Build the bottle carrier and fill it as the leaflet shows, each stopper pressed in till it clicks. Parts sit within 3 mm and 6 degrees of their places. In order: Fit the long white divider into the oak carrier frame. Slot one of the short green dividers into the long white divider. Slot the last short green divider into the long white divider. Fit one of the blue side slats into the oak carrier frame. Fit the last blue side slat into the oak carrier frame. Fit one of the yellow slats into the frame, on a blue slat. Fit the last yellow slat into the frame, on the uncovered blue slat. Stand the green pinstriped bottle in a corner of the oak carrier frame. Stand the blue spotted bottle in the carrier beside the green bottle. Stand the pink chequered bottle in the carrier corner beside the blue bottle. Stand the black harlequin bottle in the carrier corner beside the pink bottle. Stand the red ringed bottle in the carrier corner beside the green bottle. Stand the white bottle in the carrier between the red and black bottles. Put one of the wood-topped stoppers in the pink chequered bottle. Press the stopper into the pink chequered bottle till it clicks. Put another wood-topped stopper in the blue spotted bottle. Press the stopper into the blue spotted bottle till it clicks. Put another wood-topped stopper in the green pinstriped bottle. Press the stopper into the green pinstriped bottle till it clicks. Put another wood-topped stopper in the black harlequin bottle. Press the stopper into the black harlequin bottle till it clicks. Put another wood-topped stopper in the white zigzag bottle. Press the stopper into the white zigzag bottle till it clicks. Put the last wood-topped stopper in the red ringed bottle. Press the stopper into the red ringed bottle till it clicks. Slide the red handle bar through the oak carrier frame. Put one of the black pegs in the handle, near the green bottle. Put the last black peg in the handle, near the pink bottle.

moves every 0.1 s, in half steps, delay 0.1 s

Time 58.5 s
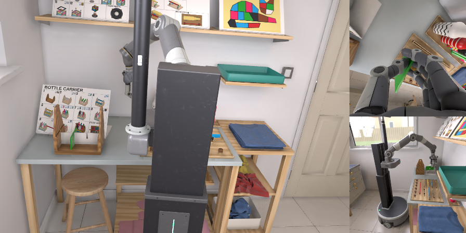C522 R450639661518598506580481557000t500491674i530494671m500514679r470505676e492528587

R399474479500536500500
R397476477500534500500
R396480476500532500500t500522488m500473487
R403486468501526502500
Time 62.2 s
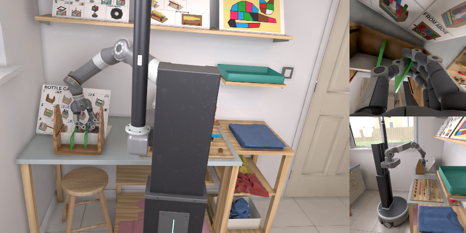C522 R391675617523597502588479542000t500491675i530494671m500514679r470505676e450556577

R500510500
hold
hold
hold
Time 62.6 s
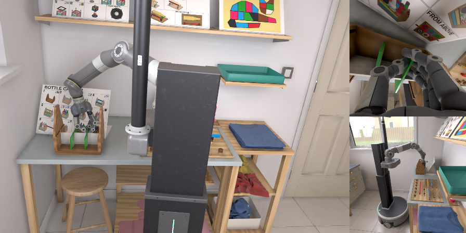C522 R391678617522597502588479542000t500491675i530494671m500514679r470505676e450558577

Rt500511495m500484493r500495498
Rt500499500m500499500r500499500
Rt500498500i500502500m500501500r500501500
Rt500497500i500503501m500502500r500503500
Rt500497500i500505501m500503500r500504500
Rt500492500i500514503m500507499r500510500
Rt500489501i500519505m500507499r500511501
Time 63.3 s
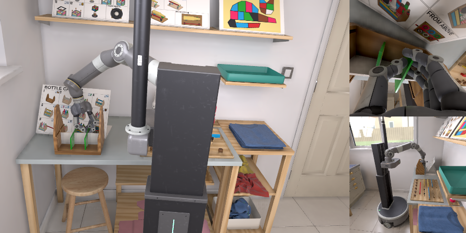C522 R391678617522597502588479542006t500487675i530496671m500517680r470508676e450558577

Rt500491501i500519505m500503499r500510501
Ri500513504m500500499
Rt500498500i500508502r500503501
Rm500498500
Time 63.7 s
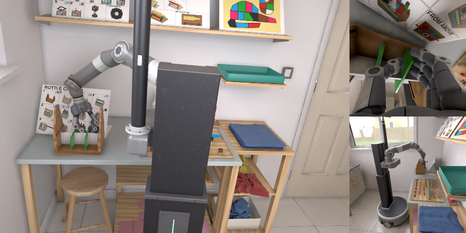C522 R391678617522597502588479542021t500478676i530516676m500522679r470519677e450558577

Ri500503501m500499500
hold
hold
R500494500
R500484500
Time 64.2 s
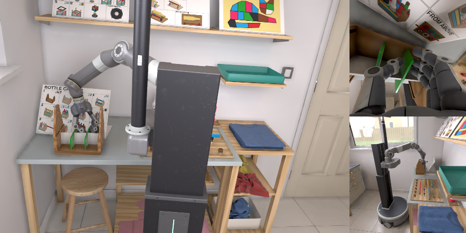C522 R391678617522597502588479542020t500478676i530520678m500521678r470520678e450558577

R501466502
R501442502500498500500
R505428519497490500500
R513430548492480499500
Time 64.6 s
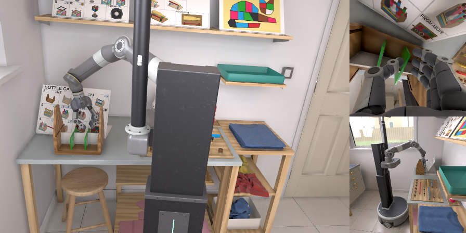C522 R391668617522598503587479544020t500478676i530520678m500521678r470520678e451553576

R532444569490474500500
R554460572493476500500
R576472563494480502500e558474534
R589486551496482505500e574460534
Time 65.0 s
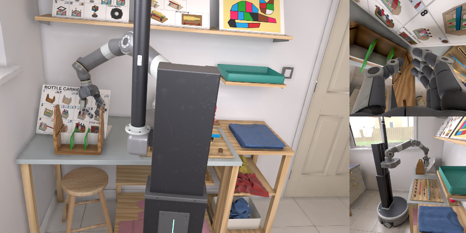C522 R400657632521598501578482560020t500477676i530520678m500521678r470520678e457548580

R597496542498484507500e581454531
R598502533496486508500
R600506529497484510500
R601510531499484508500
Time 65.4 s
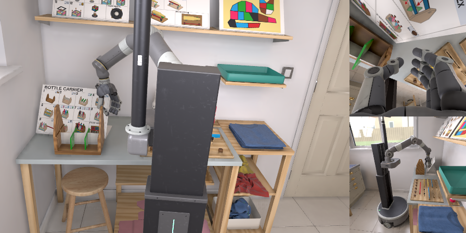C522 R421657640515599501571488570020t500477676i530520678m500521678r470520678e475539587

R602510528499482506500
R601512527499480506500
R601514527499478506500e582488516
R602516528499476506500
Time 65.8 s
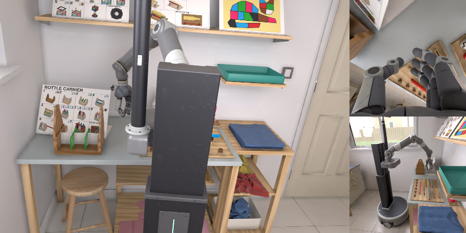C522 R443659647510599503560492580020t500477676i530520678m500521678r470520678e492532590

R602516528499474506500
R601516527501472504500
R598518526501470504500
R598522526501468504500
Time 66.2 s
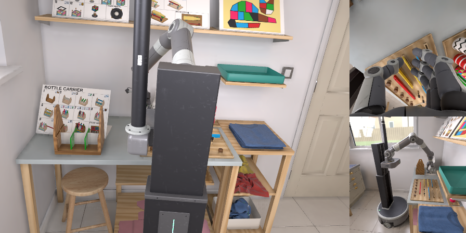C522 R466663653505600505542493591020t500477676i530520678m500521678r470520678e510531592

R594524524502466503500
R588526523504464502500e571518504
R583530523503464500500
R573534520503466500500
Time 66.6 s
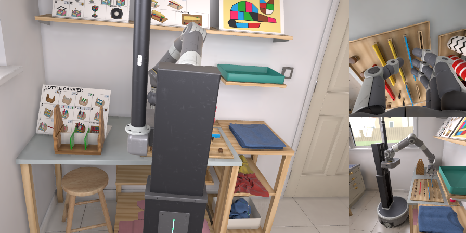C522 R486669658501600507516493598020t500477676i530520678m500521678r470520678e526533592

R556538515504468502500
R537540509503474500500
R519532505503482500500
R507518502
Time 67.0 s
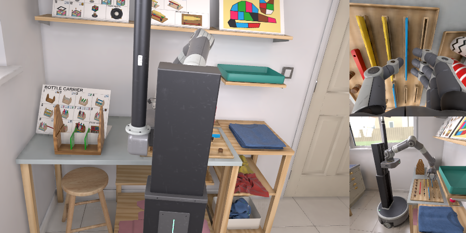C522 R497677661499600509493491599020t500477676i530520678m500521678r470520678e536540594

hold
hold
hold
hold
R500514500t500505500i500495500m500495500r500495500
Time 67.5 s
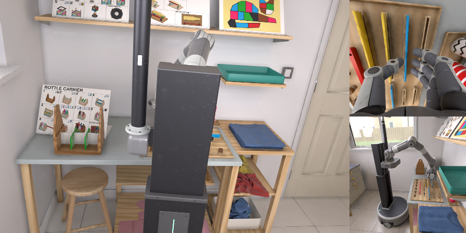C522 R498679661498600510492490599020t500477676i530520678m500521678r470520678e536541594

R500528497500500497500
R500532497m500495500r500495500
R500530500t500505500i500495500m500494500r500495500
R500528500t500505500i500495500m500494500r500495500
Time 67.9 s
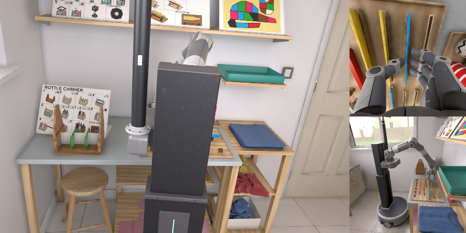C522 R498684661499600510492490599012t500481676i530516678m500517678r470516678e535544596

R499526498i500495500m500494500r500495500
R500514500t500505500i500495500m500494500r500495500
Rt500499500i500495500m500499500r500498500
Rt500510495i500495497m500494497r500495497
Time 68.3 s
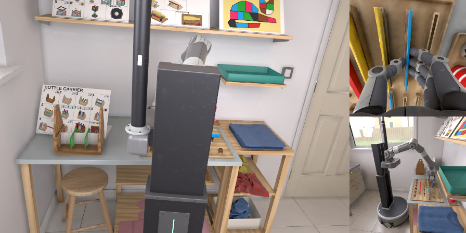C522 R498689661499600510492490599003t500485676i530512678m500511679r470511679e534547597

Rt500522489i500490495m500488494r500489495
Rt500531483i500486493m500484492r500485493
Rt500529484
R500500500i500485493r500485493
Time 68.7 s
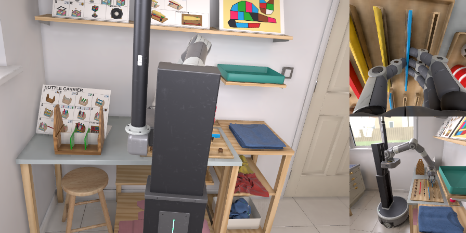C522 R498689661499600510492490599000t500487675i530510678m500510678r470510678e534547597

hold
R500498500
R500490500
R500480500
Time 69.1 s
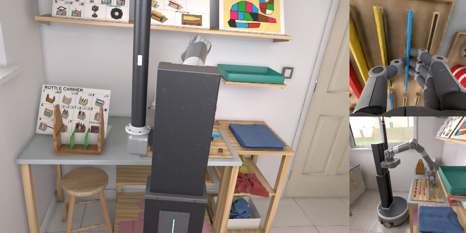C522 R498688661499600510492490599000t500487675i530510677m500510678r470510678e534547597

R499464498e510478490
R493448498e509468486
R470440490e491460484
R442438484e474458485
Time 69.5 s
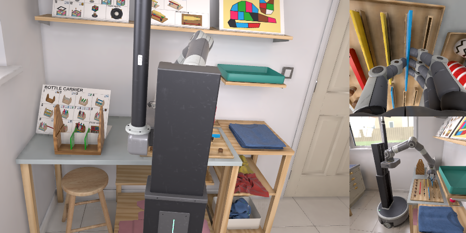C522 R497679661499599510492490599000t500487675i530510677m500510678r470510678e535542595

R419444476497498500500
R412452474
R411462472497500500500
R408466472497500500500
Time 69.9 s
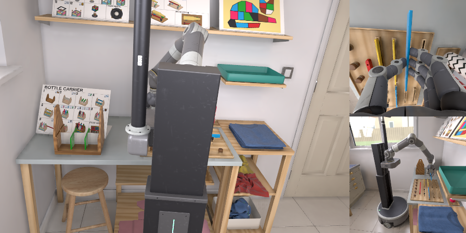C522 R479668655499600509491491599000t500487675i530510677m500510678r470510678e527534592

R405468471
R405468471497500500500e453492498
R405470471
R407472473497498500500
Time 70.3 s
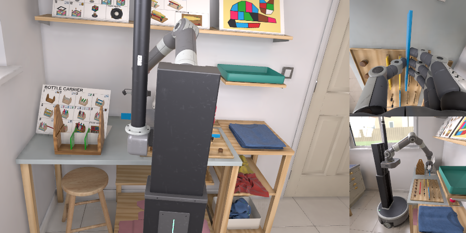C522 R458660649500600508491492599000t500487675i530510677m500510678r470510678e516530591

R407474470
R404474470
R404474470
R406474469498500501500e448506494
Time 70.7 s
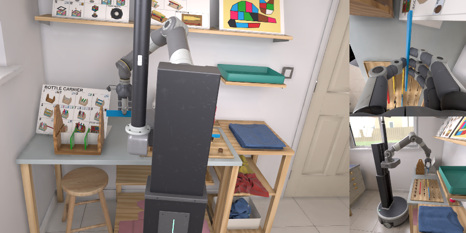C522 R436655643500600507490493599000t500487675i530510677m500510678r470510678e503529590

R406474469e450508493
R406476469e444508490
R406480466e442510489
R407482463e440512488
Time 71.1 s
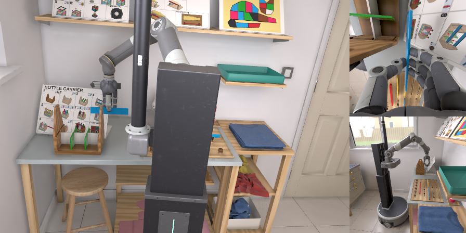C522 R415649636500600506490494599000t500487675i530510677m500510678r470510678e491531588

R408486462503500500500e438514484
R407490460
R407500457504500502500
R414510460504500502500
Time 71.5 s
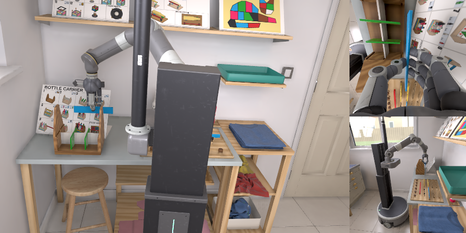C522 R394647627500600507490493599000t500487675i530510677m500510678r470510678e477534585

R440522470504500502500
R467532483
R488524494503500500500
R499510498
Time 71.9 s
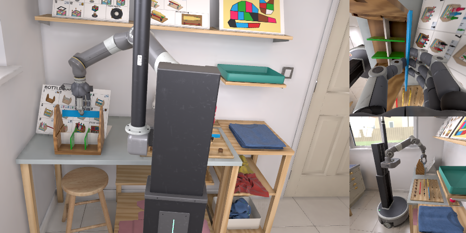C522 R382652621500600509491491599000t500487675i530510677m500510678r470510678e466539581

hold
hold
hold
hold
R500506500
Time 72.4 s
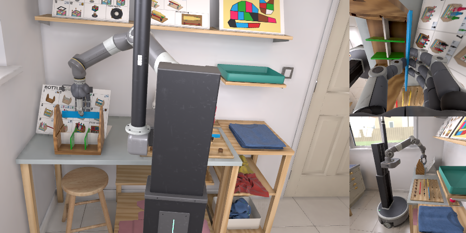C522 R382653621499600510491490599000t500487675i530510677m500510678r470510678e465540581

R500514503501498502500
R500522503
R500526500
R500528500
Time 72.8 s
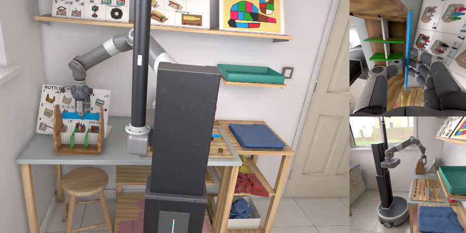C522 R382655622499599510490490599000t500487675i530510677m500510678r470510678e465541582

R500530500
R502530499e497522510
R502530499
R501534502
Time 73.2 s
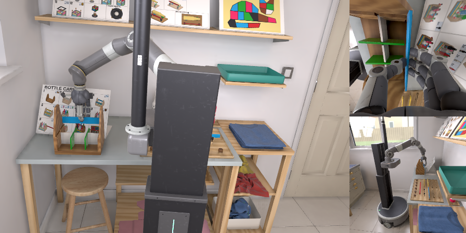C522 R382662621499599510490490599000t500487675i530510677m500510678r470510678e464546583

R500540500
R502550499
R500556500
R500558500
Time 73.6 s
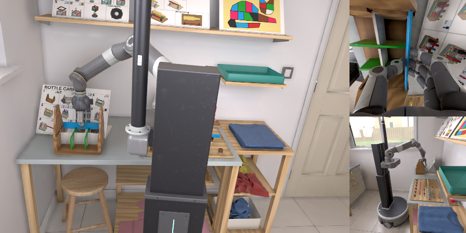C522 R382671622499599510490490599000t500487675i530510678m500510678r470510677e462551584

R500554500
R502540499
R503526500
R500510500
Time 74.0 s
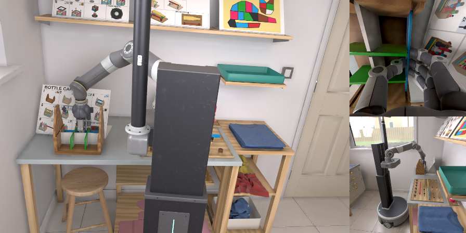C522 R382683621499599510490490599000t500487675i530510677m500510678r470510678e459559585

R500504500
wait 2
Rt500521490i500488495m500488495r500489496
Rt500507497i500496498m500496498r500496498
Rt500499500i500501500m500501500r500501500
Rt500498500i500502500m500502500r500502500
Rt500497500i500503500m500503500r500503500
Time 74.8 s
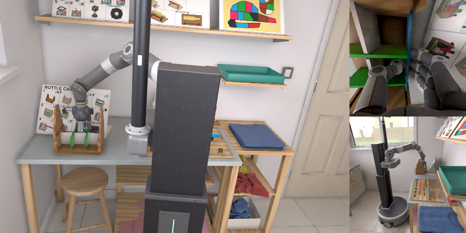C522 R382685622499599510490490599002t500486675i530512678m500511678r470511678e459560585

Rt500496500i500504500m500504500r500504500
Rt500492500i500508500m500508500r500508500
Rt500491500
Rt500490500
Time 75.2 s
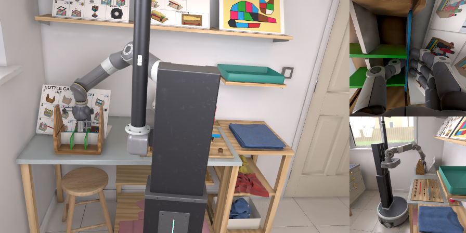C522 R382685622499599510490490599012t500481675i530517678m500517678r470517678e459560585

hold
Rt500494501
R499502496500500500500
hold
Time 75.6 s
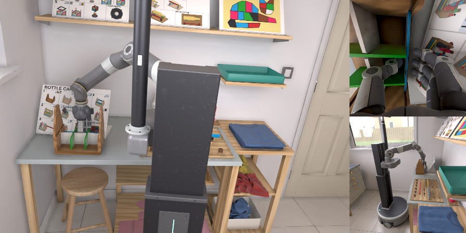C522 R382684622499600510490490599023t500474675i530520678m500520678r470520678e459560585

R499500496
R499498496t500499500
R499490496
R500478497t500500501
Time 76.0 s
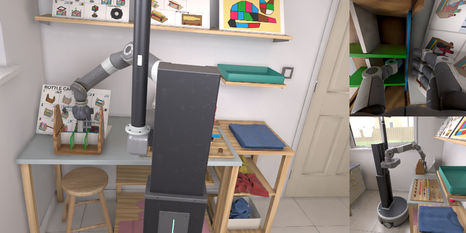C522 R382684622499600509490490599024t500473676i530520678m500520678r470520678e459560585

R502452499t500502500
R502430503t500504500e517458499
R514422512494502499500
R534426525488506497500
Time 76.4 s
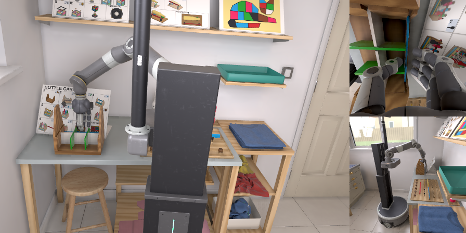C522 R383672622498600510490490599022t500475676i530520678m500520678r470520678e461553584

R556440540483508498500t500502500
R574454552480508497500
R587466555483508498500
R593476550486506498500
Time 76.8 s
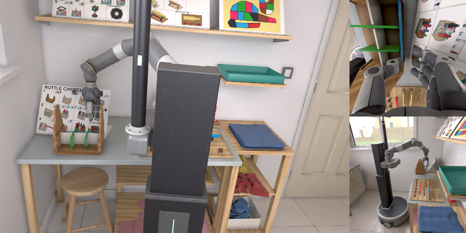C522 R396660631500600498495502600020t500477676i530520678m500520678r470520678e472547588

R599484541490504497500e565486523
R601488534493502498500e569484521
R604496524e571478514
R605500519
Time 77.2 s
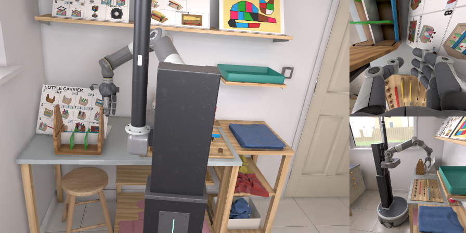C522 R418657639501600492498508600020t500477676i530520678m500520678r470520678e487543593

R606502515
R606504515500498500500
R607508512502498499500
R606508510503498500500e570478497
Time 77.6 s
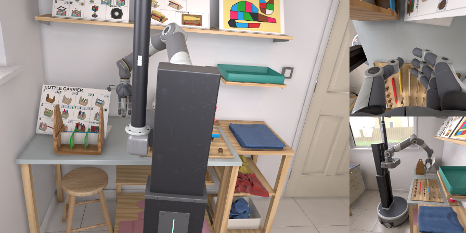C522 R442658642501600492497508600020t500477676i530520678m500520678r470520678e503536594

R606508510503498500500e574482494
R606508510503498500500e566482490
R606510507503498500500e563484487
R604508509e562486486
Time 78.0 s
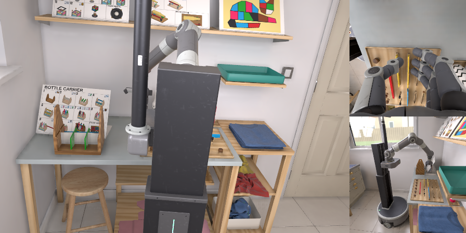C522 R465660644500600495495505600020t500477676i530520678m500520678r470520678e519531592

R607510509504500499500e562488486
R607510509
R606510507503498500500
R604510509504498499500
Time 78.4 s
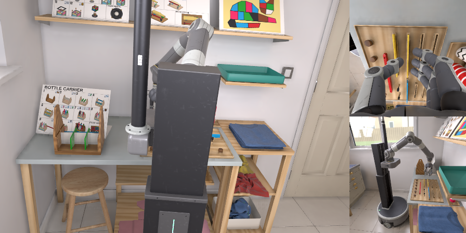C522 R489662646500600498495502600020t500477676i530520678m500520678r470520678e533529588

R604510509504498499500
R604510509503498500500e560504480
R607510509504500502500e563508480
R607512509506500501500e559506478
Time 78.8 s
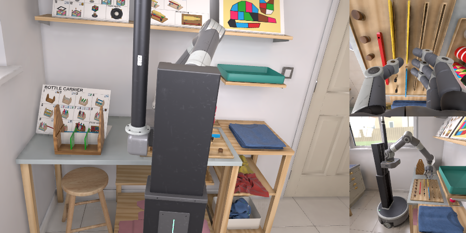C522 R513664648500600501493499600020t500477676i530520678m500520678r470520678e545528584

R604512509e554508479
R604514509504498499500e553514480
R606516510504498499500
R604518509506500501500
